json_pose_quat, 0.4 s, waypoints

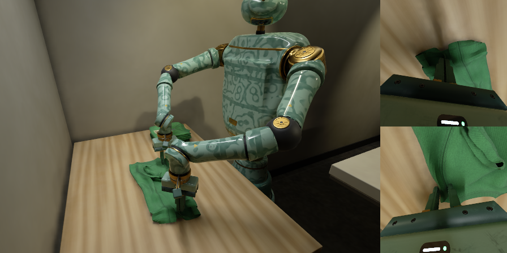R 460 -82 16, 1 1 -100, 100 -7 1, 22. L 517 226 32, 0 0 -100, 75 -66 0, 2. Base. Camera 717 712 560, -40 -82 -40, -90 44 0
{"right": {"position": [0.460, -0.082, 0.016], "rotation": [0.001, 0.733, 0.681, 0.005], "gripper": 0.022}, "left": {"position": [0.517, 0.226, 0.032], "rotation": [0.003, 0.911, 0.413, 0.000], "gripper": 0.002}, "base": [0.000, 0.000, 0.000]}

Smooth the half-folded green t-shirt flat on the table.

{"right": {"position": [0.464, -0.082, 0.014], "rotation": [0.000, 0.731, 0.683, 0.001], "gripper": 0.014}, "left": {"position": [0.516, 0.226, 0.031], "gripper": 0.000}}
